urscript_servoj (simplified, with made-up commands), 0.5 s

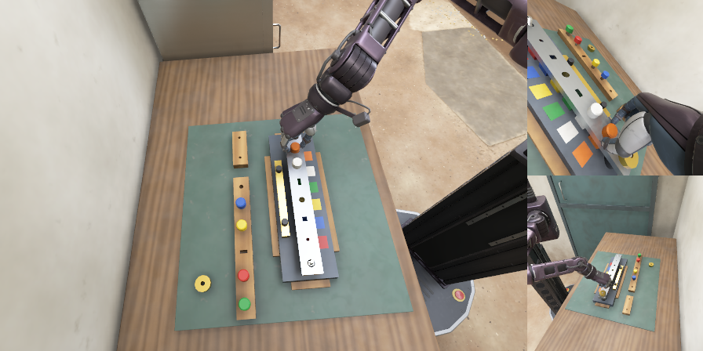R joints 84 108 -107 128 46 -44 53, 335 -420 79, 1 -1 -100, 97 -26 1, 14, tips 13 21 104, 13 58 105, 5 37 56, -8 34 50, -18 33 45. Torso joints 696. Base. Camera 574 -167 599, -24 -40 -89, -82 56 -3
servoj([1.4707, 1.8929, -1.8623, 2.2265, 0.7988, -0.7718, 0.9311])
rq_move(211)
set_thumb([0.013, 0.021, 0.104])
set_index([0.013, 0.058, 0.105])
set_middle([0.005, 0.037, 0.056])
set_ring([-0.008, 0.034, 0.050])
set_little([-0.018, 0.033, 0.045])
set_torso([0.696])
set_base([0.000, 0.000, 0.0000])

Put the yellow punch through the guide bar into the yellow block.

servoj([1.4674, 1.9061, -1.8143, 2.2390, 0.8498, -0.7987, 0.8950])
rq_move(212)
set_thumb([0.012, 0.021, 0.104])
set_index([0.012, 0.058, 0.105])
set_middle([0.005, 0.037, 0.061])
set_ring([-0.008, 0.034, 0.054])
set_little([-0.017, 0.033, 0.049])
set_base([0.000, 0.000, 0.0002])
